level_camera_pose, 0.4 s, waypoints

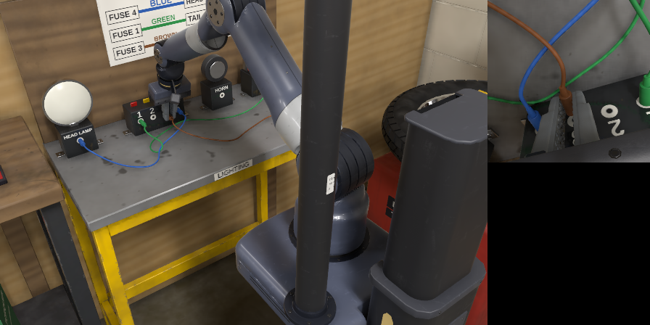R -245 638 1208, -17 95 26, -84 0 -55, 11. Base. Camera 1541, -2 56 83, 100 4 0
R439659552483595526416500445011 B500500500

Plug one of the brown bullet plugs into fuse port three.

R437659555483595525416499446000
